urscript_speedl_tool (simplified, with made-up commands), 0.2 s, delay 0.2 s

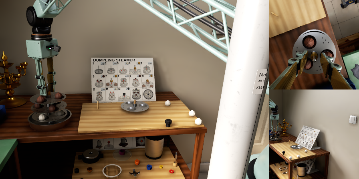R -419 360 1030, 0 100 0, -33 0 -94, 46. Camera 546, 1 32 95, 100 -3 0

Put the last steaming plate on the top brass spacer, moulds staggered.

speedl(in_tool([0.001, 0.000, -0.114, 0.00, 0.00, -0.30]), a=5)
rq_move(188)
